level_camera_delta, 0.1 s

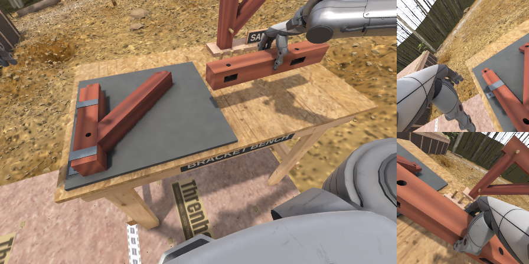R 243 326 572, 0 100 0, -38 0 92, 57, tips 13 14 134, 25 87 135, 7 88 135, -11 88 131. L -437 225 342, 0 100 0, 40 0 -92, 104, tips 9 10 133, 25 -112 135, 7 -113 135, -11 -113 131. Base. Head -23 52. Camera 482, 0 79 62, 100 0 0

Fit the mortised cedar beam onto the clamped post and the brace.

R446499518500501500485t503541488i498475495m500487497r500494499 L500500500500500500500 B500500500 E500500
